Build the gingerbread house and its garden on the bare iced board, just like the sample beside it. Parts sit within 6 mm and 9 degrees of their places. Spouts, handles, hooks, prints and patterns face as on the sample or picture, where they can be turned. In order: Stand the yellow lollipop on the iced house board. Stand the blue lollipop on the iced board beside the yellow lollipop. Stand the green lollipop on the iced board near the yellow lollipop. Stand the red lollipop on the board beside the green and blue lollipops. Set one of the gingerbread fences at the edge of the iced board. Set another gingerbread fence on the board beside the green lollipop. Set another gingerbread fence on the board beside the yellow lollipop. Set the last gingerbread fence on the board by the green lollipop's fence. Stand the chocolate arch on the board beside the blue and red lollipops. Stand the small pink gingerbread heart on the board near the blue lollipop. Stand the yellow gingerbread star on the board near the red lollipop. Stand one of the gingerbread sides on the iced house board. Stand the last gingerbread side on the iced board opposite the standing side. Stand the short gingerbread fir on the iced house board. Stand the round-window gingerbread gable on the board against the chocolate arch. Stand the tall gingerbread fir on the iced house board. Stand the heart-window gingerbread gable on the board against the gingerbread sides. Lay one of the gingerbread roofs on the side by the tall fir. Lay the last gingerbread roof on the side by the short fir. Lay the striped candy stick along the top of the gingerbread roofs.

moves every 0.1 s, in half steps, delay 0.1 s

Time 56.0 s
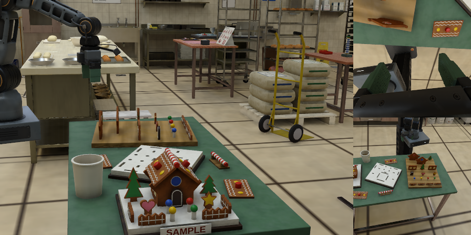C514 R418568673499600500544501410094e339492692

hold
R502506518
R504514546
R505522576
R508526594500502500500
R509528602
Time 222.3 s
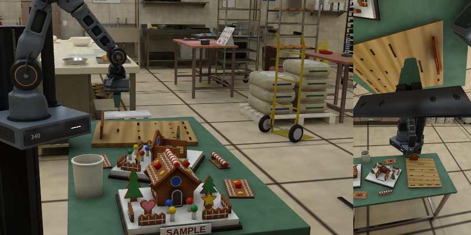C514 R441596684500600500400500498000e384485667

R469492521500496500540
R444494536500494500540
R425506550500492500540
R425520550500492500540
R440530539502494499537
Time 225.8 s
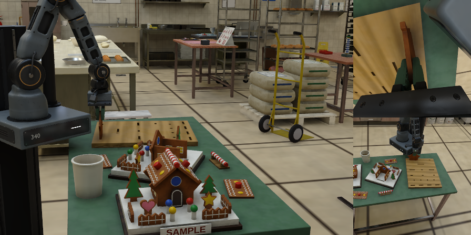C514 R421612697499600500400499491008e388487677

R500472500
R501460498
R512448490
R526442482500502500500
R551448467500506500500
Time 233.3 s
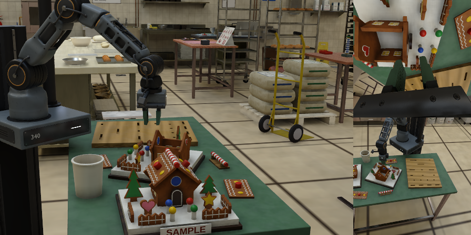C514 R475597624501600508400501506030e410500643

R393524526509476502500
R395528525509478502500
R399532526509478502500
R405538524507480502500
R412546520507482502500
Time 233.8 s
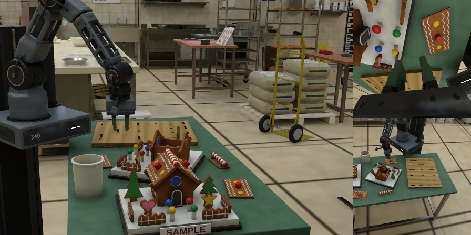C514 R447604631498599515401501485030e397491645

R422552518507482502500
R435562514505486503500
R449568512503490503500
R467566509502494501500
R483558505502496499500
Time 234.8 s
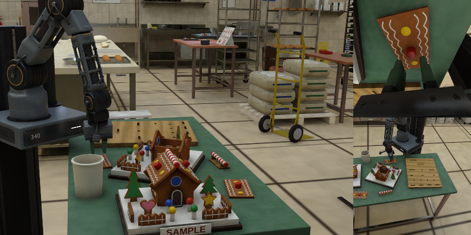C514 R428626635494598520404500471030e404497639

R500506500
R500514500500500500495
R500520500
R499522498
R499520498
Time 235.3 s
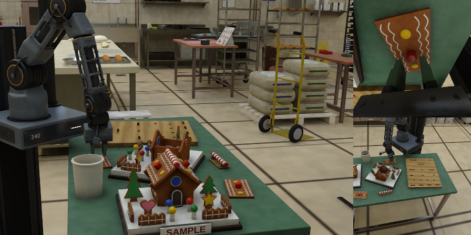C514 R428629635494598520404500471029e406499638

R500518500500500500495
R500512500
R500508500500500500495
hold
hold
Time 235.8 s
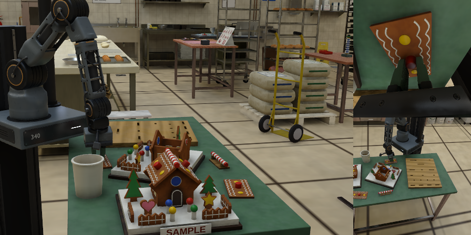C514 R428632635494598520404500471019e409502636

hold
R502474501500498500495
R505446503501498502500
R510426506499496504500
R517420508497492505500
R533420514496486509500
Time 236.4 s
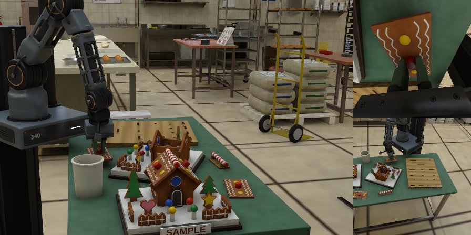C514 R429623636493598519405499470018e403496641

R547426520494480514500
R561438525492474517500
R572450528490470517500
R575466529489468520500
R576476527486468518500
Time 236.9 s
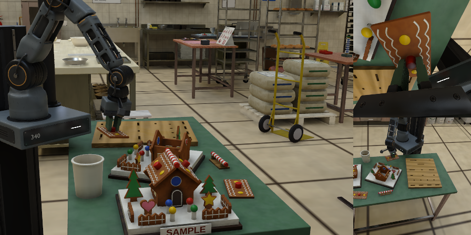C514 R443605641478597510413485452018e400492650

R578482520486468518500
R578482513484470517500
R578484505484470517500
R578484497483468515500
R578482491483468513500
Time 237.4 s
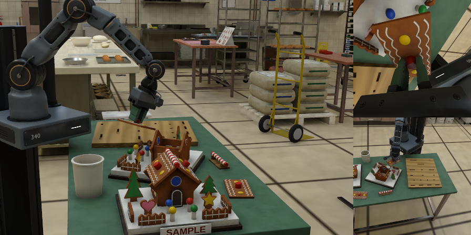C514 R463600645462592489434464434018e415502656

R582482488481468514500
R581482484481468514500
R581484478480468512500
R578490468480468510500
R574502461479470508500
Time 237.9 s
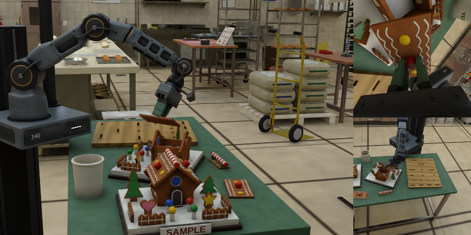C514 R484595641458582462461446425018e428518661

R550520457483478507500
R525532456490486503500
R508524471
R501510489
hold
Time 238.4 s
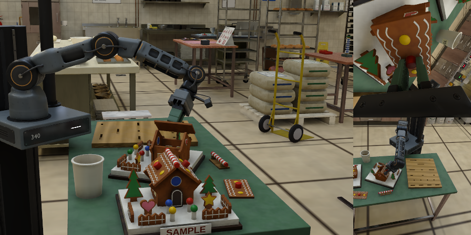C514 R495600632461575446477436427018e435533660

hold
R496504495499500502500
R495510489
R494514487
R495514489498500501500
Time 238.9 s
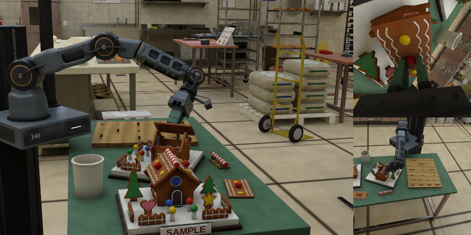C514 R495601631461574446477435427018e435533659

R496512493
R499510496
R500508500
R501508502
hold
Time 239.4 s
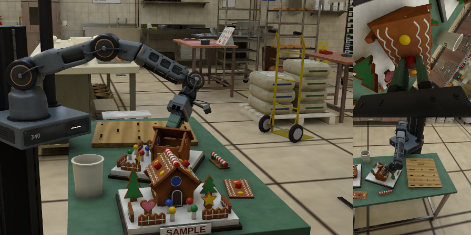C514 R494604629461574445478435428018e436534659

hold
hold
R500500500500500500513
hold
hold
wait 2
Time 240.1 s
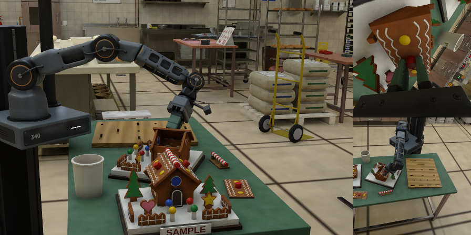C514 R494605629461574445478435428019e436535659

hold
hold
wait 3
R506480513503500497500
R511462524507500496500
R510456522514502490500
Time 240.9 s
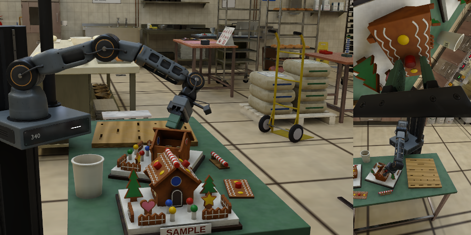C514 R495603630461575446477435427031e436534659

R505466511522504483500
R502472501527504478500
R499476498527504478500
R501478498527504478500
R501478498529504477500
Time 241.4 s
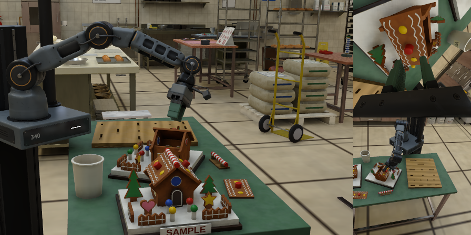C514 R496595633472588462467454417031e430522657

R499476498530502479500
R499476498528502480500
R501478498527502478500
R501482498527500478500
R499492496524500483500
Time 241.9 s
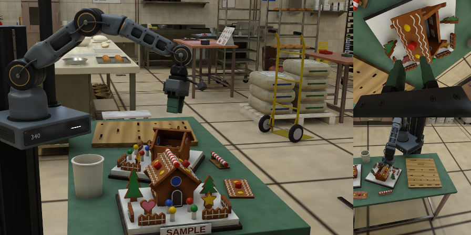C514 R497589633490599487458484411031e422511652

R499504498517500487500
R500508500509500493500
hold
hold
hold
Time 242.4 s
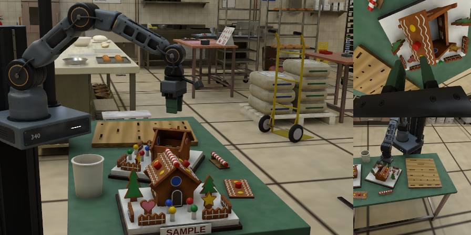C514 R497589632500600500458500409031e419508649

B504500501
B515500505
B531500512
B545501520
B554502526
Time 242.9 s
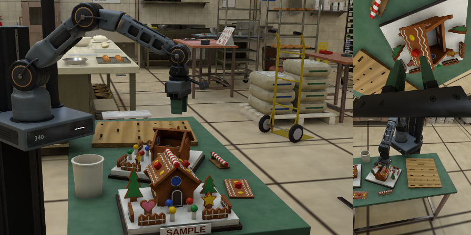C514 R503588628500600499458500409031e424508645

R502500501 B557502525
B554502521
B546502517
B532501513
R496498501 B516501506
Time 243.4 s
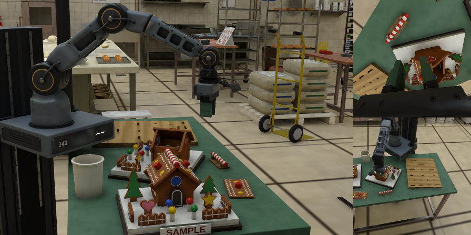C514 R527589622500600500465500406031e446508633

hold
hold
hold
hold
R476488504500502500500 B500500500
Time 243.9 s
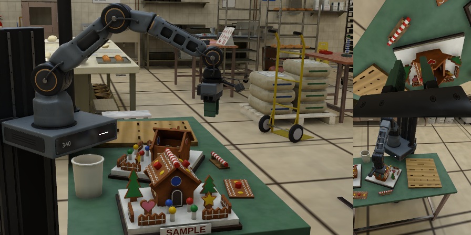C514 R528589622500600500466500406031e450508631

R447478510500506500500
R419478515500508500500
R405486517500510500500
R400492518500510500500
R396492519500510500500
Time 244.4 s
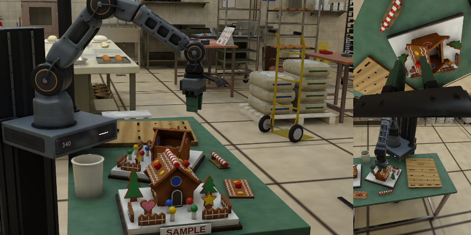C514 R511585625500600499460500408031e438497633

R394492519500510502500
R396492519502512502500
R396492519502512502500
R396492519500510500500
R396492519500510500500
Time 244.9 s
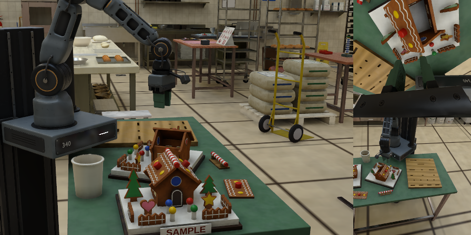C514 R483583630500600500451500413031e416485635

R400494518500510502500
R419504514500508502500
R445514510500506502500
R472514505
hold
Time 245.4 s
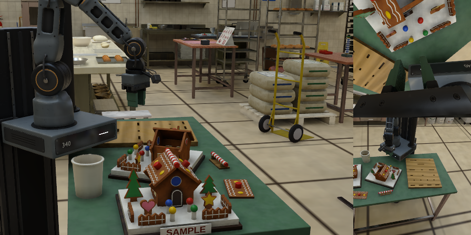C514 R463584634500600500445500416031e396481637

hold
hold
R523498484500500498500
R549500465497500494500
R574510448495500493500
R585522442494500491500
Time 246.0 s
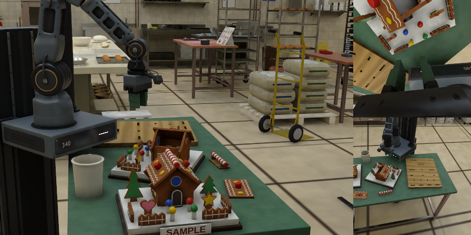C514 R467584630502600499445500416031e400481637

R588530437494500491500
R590530437494500491500
R590530437492500491500
R590530437492500489500
R590530437494500489500
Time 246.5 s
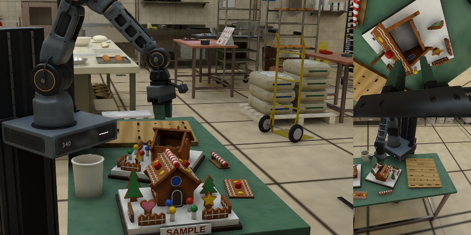C514 R490591615509599494445500416031e421487631

R592530437494500489500
R590530437492500489500
R590530437492500489500
R590530437494500489500
R590530437494500491500
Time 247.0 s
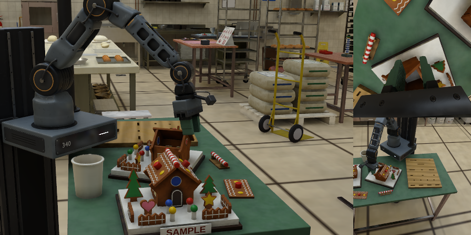C514 R513599598517598489445500416031e439499623

R589532439494500491500
R585534442492500491500
R580542445494500491500
R574548448494500491500
R563556456494500491500
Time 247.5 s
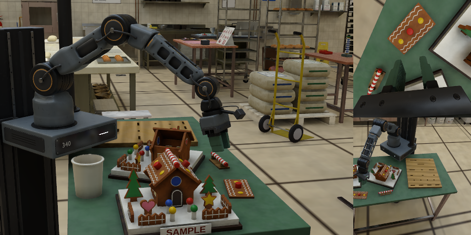C514 R536608583524596484445500417031e454518615

R551562467
R533564480497500496500
R518556489
R507534495
R502512498500500498500
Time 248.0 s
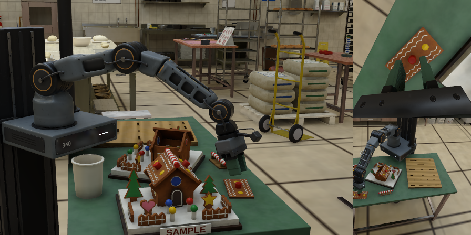C514 R547624575528594481445500417031e462539611

hold
hold
R506506499
R510514498500500500495
R508522499
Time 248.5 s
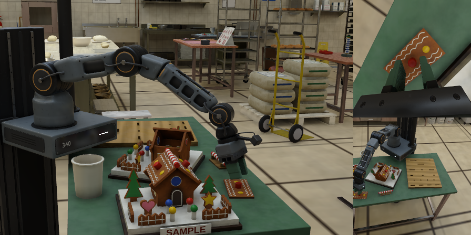C514 R547626574528594481445500417031e462541611

R504522499
R502522500
R500520500500500500495
R500514500
R500506500500500498495
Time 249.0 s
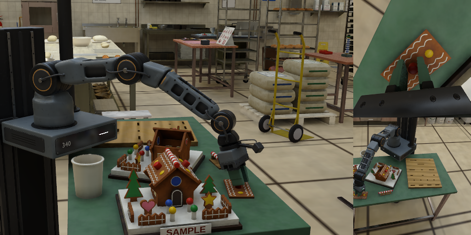C514 R548632574528594481445500417021e463547610

hold
R500502500500500500495
hold
R500502500500500500495
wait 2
R496476501500498500500
